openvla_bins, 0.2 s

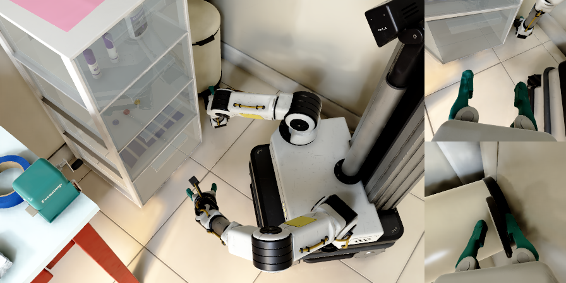R -1 -221 1892, -15 -67 72, 8 72 69, 29. L -35 164 1412, -14 -32 94, 98 -19 8, 72. Camera 1559, -4 -51 -86

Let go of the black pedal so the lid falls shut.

128 128 128 128 128 128 114 128 128 128 128 128 128 254
